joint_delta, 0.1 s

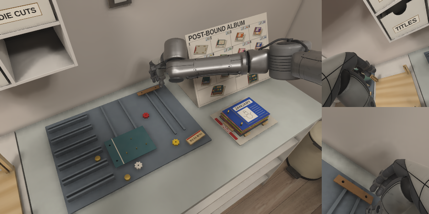R joints 36 54 -50 82 32 -59 66, 717 -458 842, -4 1 -100, 91 -42 -4, 29, tips 15 28 135, 25 73 135, 7 73 136, -12 73 131. L joints 64 64 -48 117 58 -85 63, 674 250 1166, 0 0 -100, -100 0 0, 104, tips 9 10 133, 25 -112 135, 7 -113 135, -11 -113 131. Torso joints 788. Base. Camera 280 118 1473, 40 -54 -74, -81 -59 0

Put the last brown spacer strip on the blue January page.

R501493499473487536486501t500500500m500500500 L500500500500501500500500 B500500500
